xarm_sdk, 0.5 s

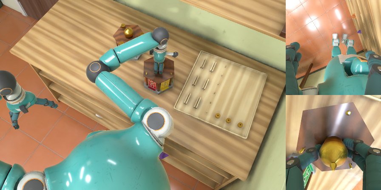R 389 -428 145, 1 0 -100, -82 58 -1, 40, tips 0 -29 146, 12 27 147, -12 28 147. L 301 146 376, 0 0 -100, 0 -100 0, 126, tips 0 75 145, 12 -74 147, -12 -74 147. Base. Camera -225 -51 1257, 41 -19 -89, -47 -88 -3
right.set_servo_cartesian([389.3, -428.0, 145.1, -179.4, 0.2, -125.2])
right.set_gripper_position(268)
right.move_thumb(0.0, -29.4, 146.1)
right.move_index(11.5, 27.5, 146.6)
right.move_middle(-11.5, 27.6, 146.7)
left.set_servo_cartesian([300.6, 145.7, 375.8, -179.9, -0.1, 0.0])
left.set_gripper_position(850)
left.move_thumb(0.0, 75.1, 145.4)
left.move_index(11.5, -74.1, 146.5)
left.move_middle(-11.5, -74.1, 146.5)
base.move(0.0, 0.0, 0.0)

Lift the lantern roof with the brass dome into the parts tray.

right.set_servo_cartesian([388.0, -427.7, 145.1, -179.5, 0.2, -125.2])
right.set_gripper_position(142)
right.move_thumb(0.0, -9.5, 139.9)
right.move_index(11.5, 15.1, 143.9)
right.move_middle(-11.5, 14.7, 144.0)
left.set_servo_cartesian([300.5, 146.0, 376.0, -179.9, -0.1, 0.0])
base.move(-0.1, 0.0, 0.0)
